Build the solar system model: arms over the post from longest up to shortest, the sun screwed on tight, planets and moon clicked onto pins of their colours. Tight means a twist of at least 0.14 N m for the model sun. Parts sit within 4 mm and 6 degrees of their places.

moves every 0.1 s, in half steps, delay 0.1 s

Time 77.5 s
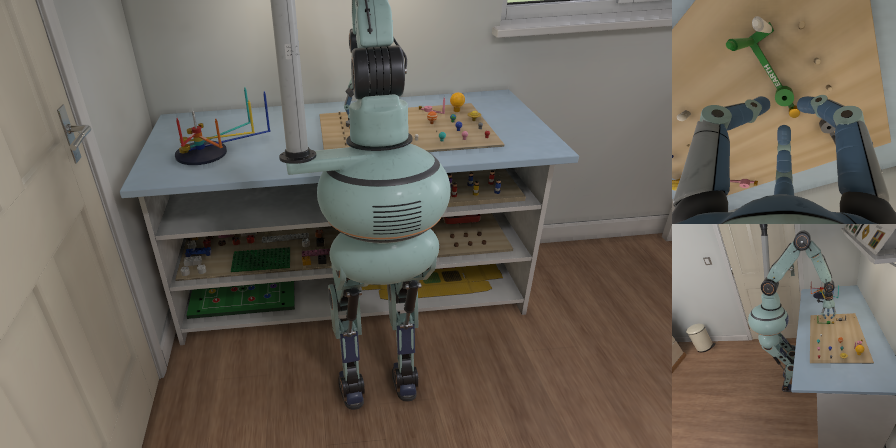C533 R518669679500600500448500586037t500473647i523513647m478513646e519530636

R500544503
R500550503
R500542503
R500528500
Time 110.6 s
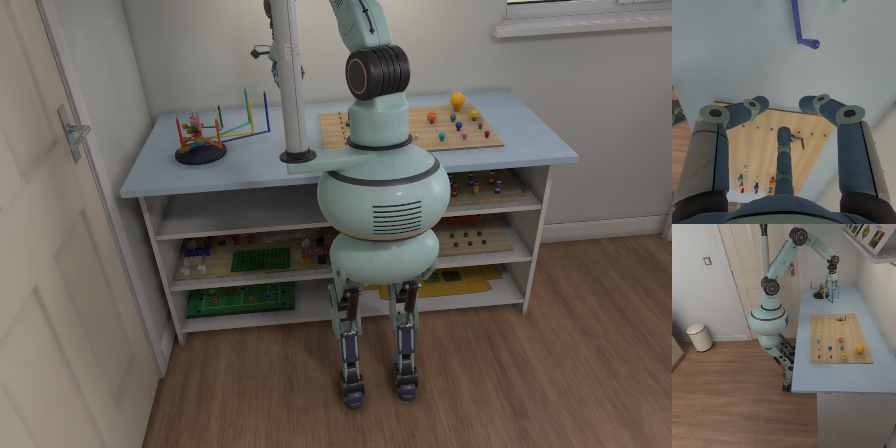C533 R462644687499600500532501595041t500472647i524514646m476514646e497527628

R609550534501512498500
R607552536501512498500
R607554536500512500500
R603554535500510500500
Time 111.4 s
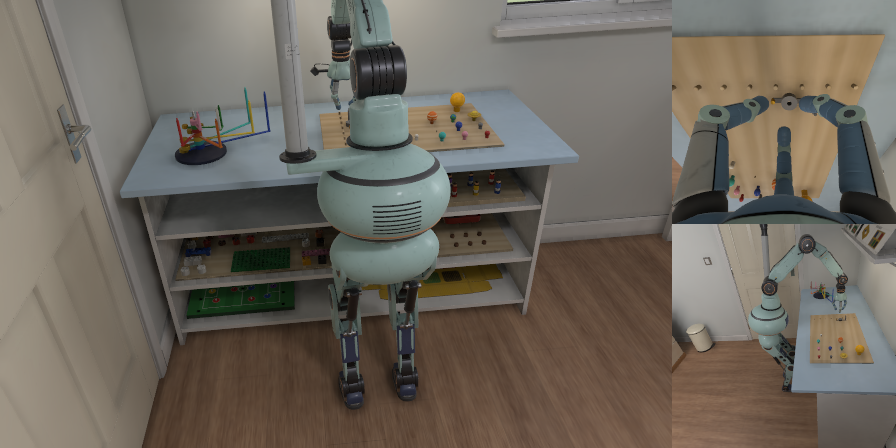C533 R503664701499600500545501589041t500472647i524514646m476514646e512537642

R514524505
R504514501
R500504500
hold
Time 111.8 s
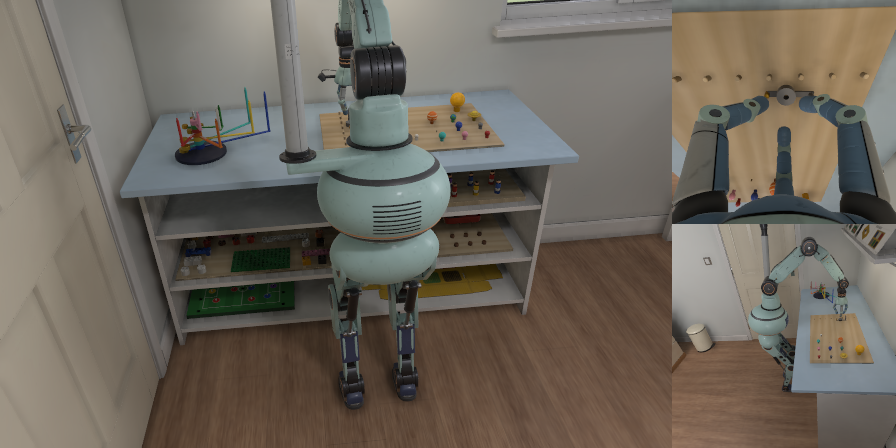C533 R507669702500600500546500589041t500472647i524514646m476514646e513540645

hold
R500514503
R499530504
R499546504
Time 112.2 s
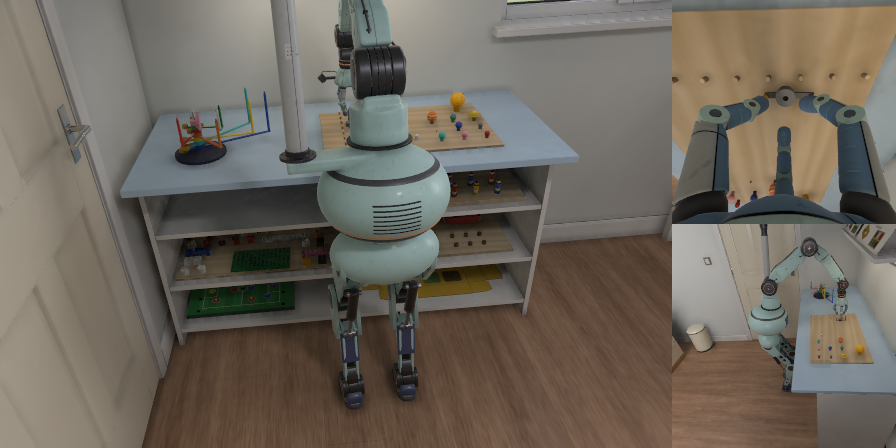C533 R507671702500600500546500589041t500472647i524514646m476514646e513541646

R500550503
R502542501
R500528500
R500514500
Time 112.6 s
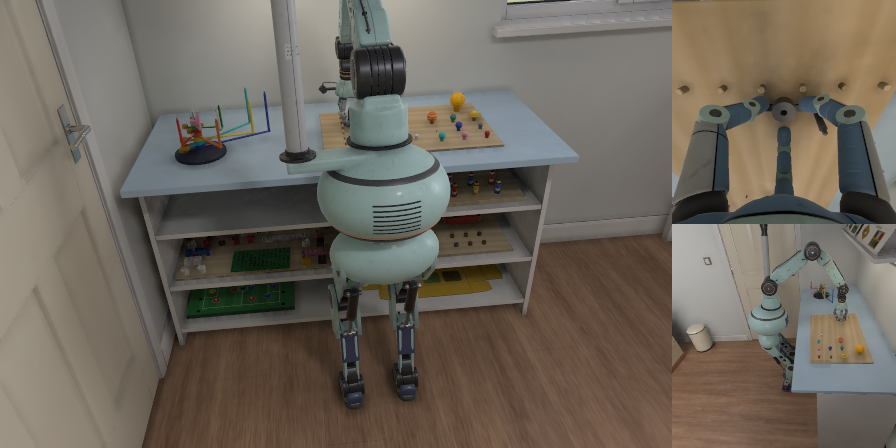C533 R507680703500600500546500589041t500472647i524514646m476514646e513547650

hold
hold
Rt500505500i496498500m503498500
hold
Rt500505500i496498500m503498500
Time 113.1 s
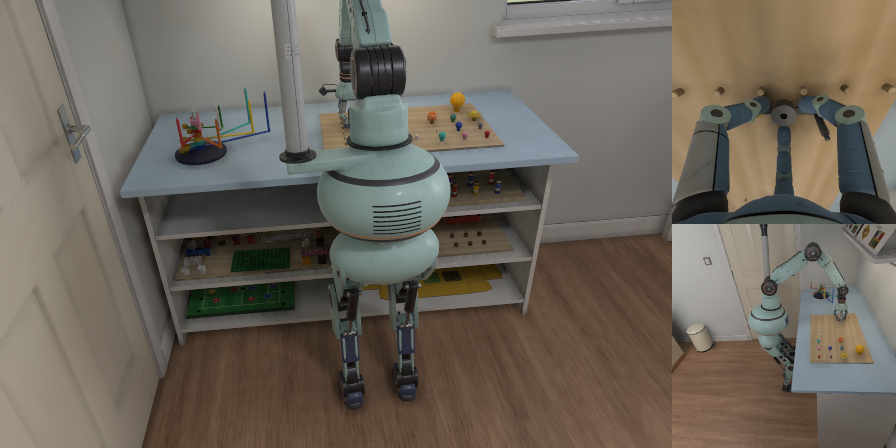C533 R507681703500600500546500589035t500475647i522513646m477513646e513548651

Rt500505500i496498500m504498500
Rt500505500i496498500m504498500
Rt500505500i496498500m504498500
Rt500505500i496497500m504498500
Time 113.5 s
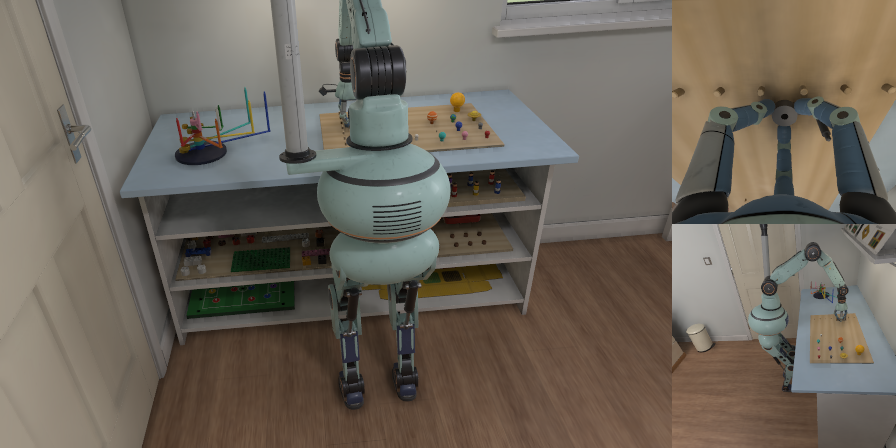C533 R507681703500600500546500589027t500480647i519511647m481512647e513548651

Rt500504498i496497498m504497498
Rt500509495i488492493m512492494
Rt500515492i481488488m519488489
Rt500516492i481489489m519489489
hold
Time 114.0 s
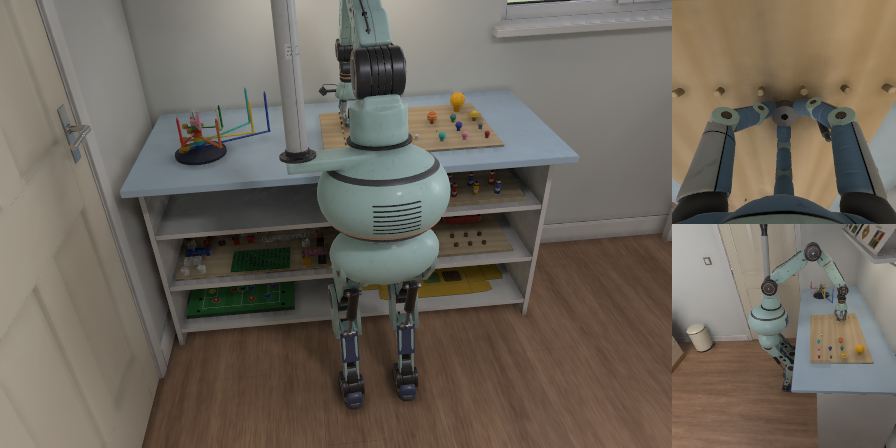C533 R507681703500600500546500589023t500482646i517510646m482510646e513548651

hold
R500486500
R500470500
R494462498
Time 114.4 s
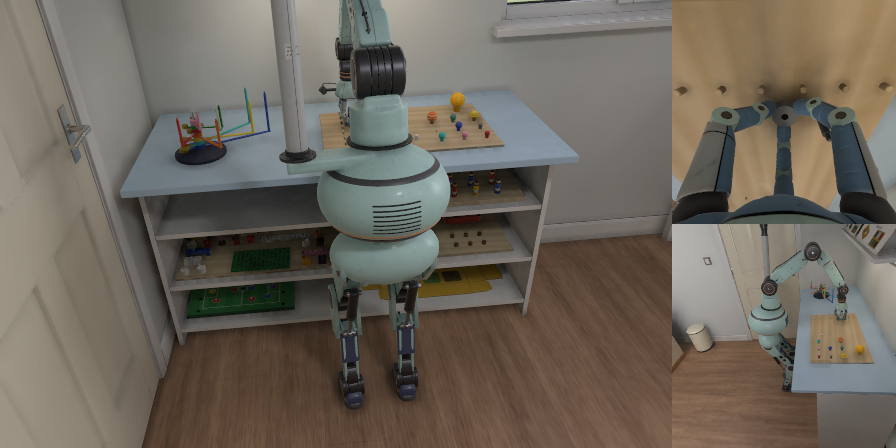C533 R507678703500600500546500589023t500482646i517510646m482510646e513546650

R486460495
R468460489
R447458481500504500500
R429452476500506500500t500514493m519492490
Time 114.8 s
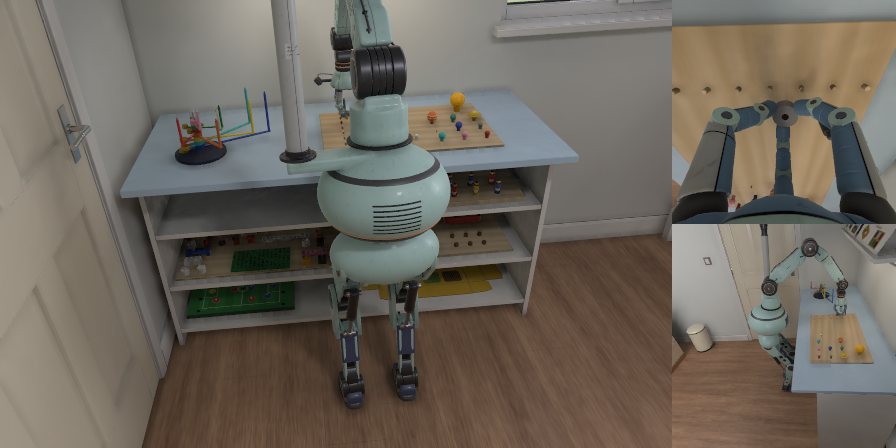C533 R502671701500600501546500589022t500482646i517510646m482509645e511542646

R418448470498506499500
R415446471497508500500
R415446471499510502500
R413444469500510500500
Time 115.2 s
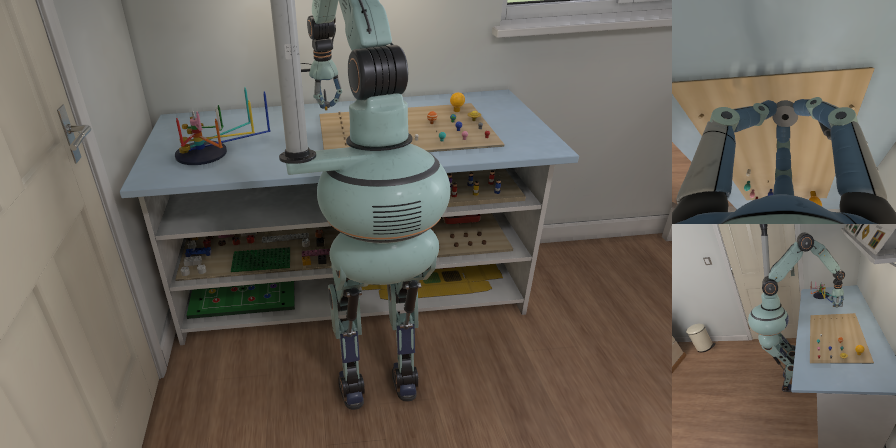C533 R484659695500600500551500586022t500482646i517510646m482509645e504534638

R413444469500510500500
R412446468499510502500i481488489m519493490
R412450468499512502500
R409454469499512502500
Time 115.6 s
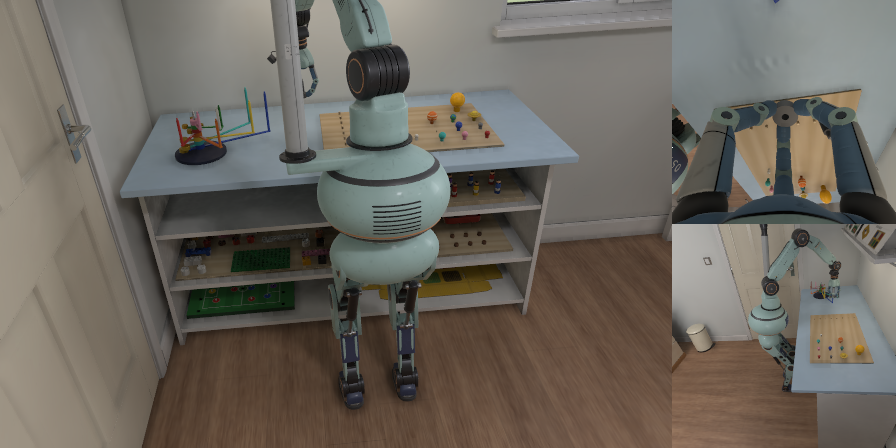C533 R465647688500600500558500582022t500482646i518510646m483509645e497529630

R409460469499512502500
R407466467500512500500
R404470465500512500500
R401474466499512502500
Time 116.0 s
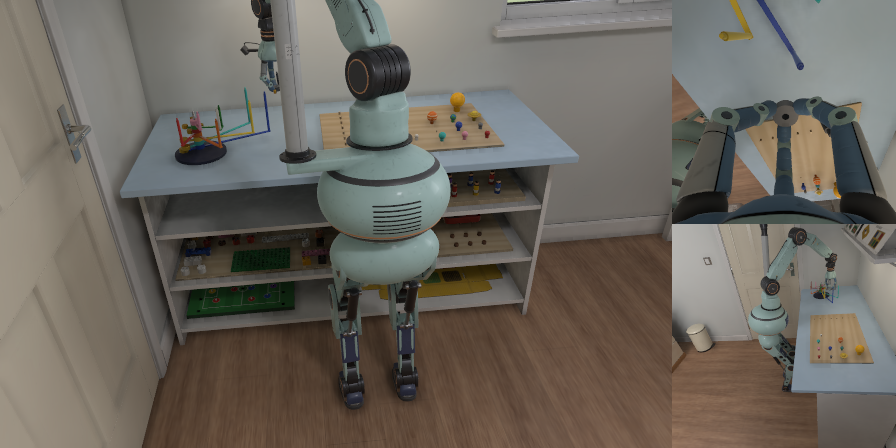C533 R445639681500600500565499576022t500482646i518510646m483510645e490527624

R403480467499512502500
R401488466500512500500
R400492464500510500500
R399496466499510502500
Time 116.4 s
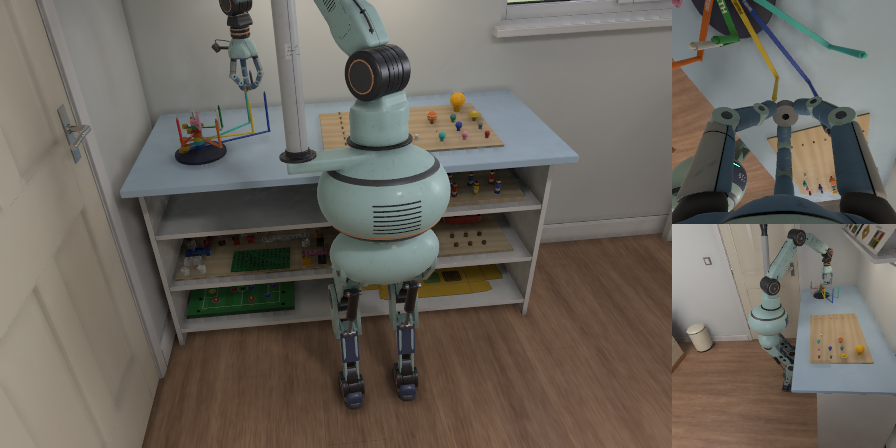C533 R423635673501600500572499569022t500482646i518510646m483510645e481530621

R399498466499510502500
R400500464499508502500
R400500464502508501500i480490488m518493491
R409500469502506501500
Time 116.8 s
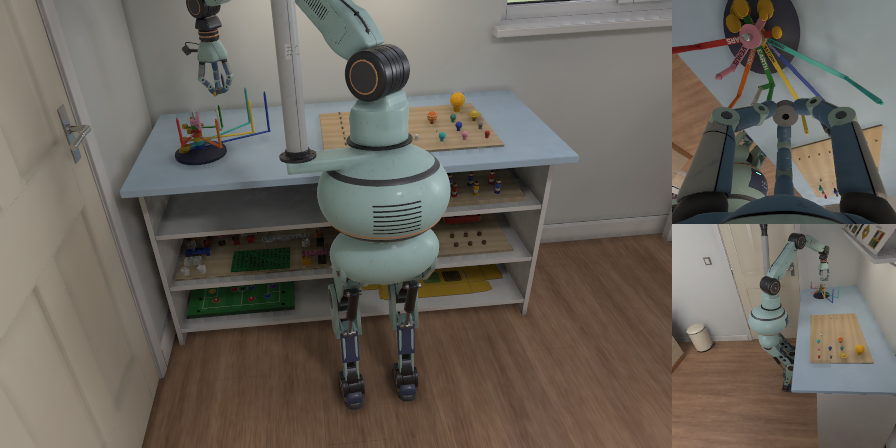C533 R401635665501600500576500564022t500482646i518510646m483510645e469538619

R420500471499504502500
R445506480499504502500
R468510489
R486506495
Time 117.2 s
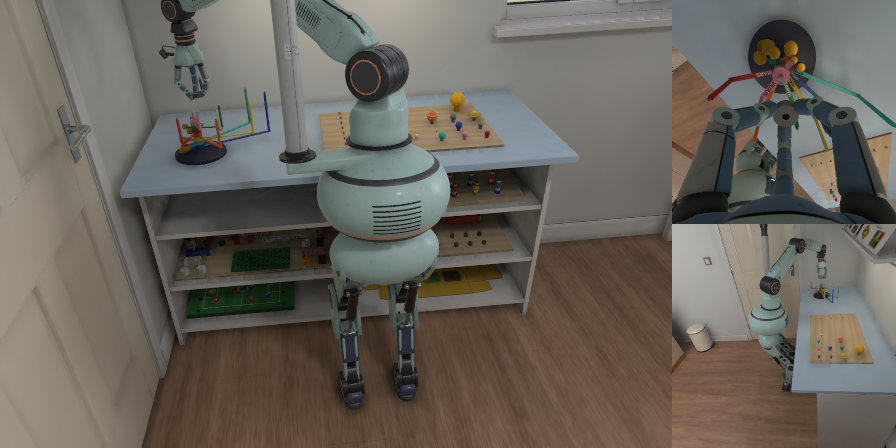C533 R386635660500600500579500562022t500483646i518510646m483510645e458547617

hold
hold
hold
R493516503502500501500
